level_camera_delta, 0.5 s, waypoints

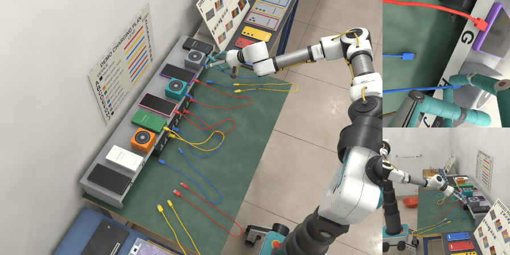R 69 1262 1174, -64 69 35, -56 -73 39, 38, tips 0 53 154, 9 6 199, -8 8 199. Base. Camera 1385, -1 83 55, 100 1 0

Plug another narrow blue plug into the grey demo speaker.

R500500500500500500510t500500500i508504499m493503499 B500500500
